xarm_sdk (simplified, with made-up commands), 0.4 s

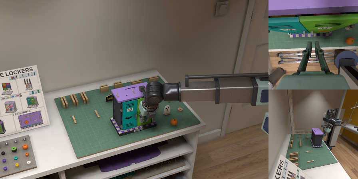R 462 613 106, 40 0 -92, -1 -100 0, 10. Base. Camera -616 1138 1095, 75 -33 -57, -39 -92 1
arm.set_servo_cartesian([462.2, 612.8, 105.9, 179.9, -23.7, -0.3])
arm.set_gripper_position(89)
base.move(0.0, 0.0, 0.0)

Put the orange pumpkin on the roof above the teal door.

arm.set_servo_cartesian([447.0, 567.7, 116.1, 179.5, -17.4, 8.1])
arm.set_gripper_position(443)
